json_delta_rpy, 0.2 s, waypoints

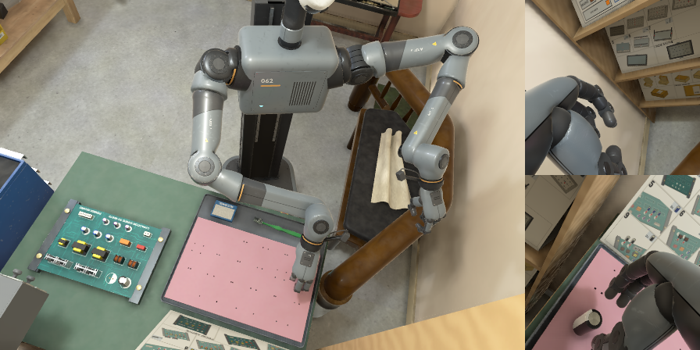R 627 20 79, 1 0 -100, 92 -39 1, 45, tips 16 16 124, 26 77 125, 6 78 125, -13 40 66. L 511 378 183, 1 0 -100, -97 -26 -1, 11, tips 17 -28 107, 26 -65 109, 6 -44 75, -13 -40 66. Base. Camera 863 -225 1164, -48 13 -87, 11 99 8

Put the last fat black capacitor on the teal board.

{"right": {"position": {"x": 3.8, "y": 9.1, "z": -32.0}, "rotation": {"roll": 0.6, "pitch": -0.3, "yaw": 0.1}, "grip": 0.30, "thumb": {"thumb_x": 0.0, "thumb_y": 8.2, "thumb_z": 0.1}, "index": {"index_x": -1.3, "index_y": -9.0, "index_z": 0.0}, "middle": {"middle_x": 0.0, "middle_y": -9.0, "middle_z": 0.0}, "ring": {"ring_x": -0.2, "ring_y": 0.2, "ring_z": -0.1}}, "left": {"position": {"x": 0.0, "y": -0.2, "z": -0.2}, "thumb": {"thumb_x": 0.4, "thumb_y": 0.0, "thumb_z": 0.3}, "index": {"index_x": 0.2, "index_y": 0.0, "index_z": 0.0}, "middle": {"middle_x": 0.0, "middle_y": 0.1, "middle_z": -1.3}, "ring": {"ring_x": -0.3, "ring_y": 0.1, "ring_z": -0.3}}, "base": {"forward": 0.0, "left": -0.3, "turn_left": 0.0}}
